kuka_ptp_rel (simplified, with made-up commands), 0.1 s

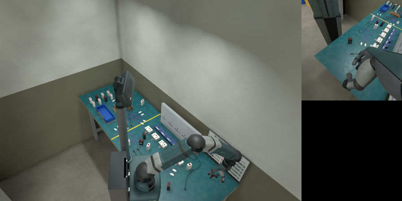R joints -8 49 81 75 -117, 539 26 283, -2 -54 -84, -67 63 -39, 18, tips 17 24 106, 17 70 107, 6 44 75. Torso joints 819. Base. Camera 25 -674 1617, 7 76 -65, 100 -8 1

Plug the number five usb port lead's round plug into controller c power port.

PTP_REL {A1 -0.22, A2 0.30, A3 -0.05, A4 0.25, A5 -0.04}
GRIP(18.3)
SET_thumb({thumb_x 0.1, thumb_y 1.1, thumb_z 0.1})
SET_index({index_x 0.5, index_y -1.0, index_z -0.1})
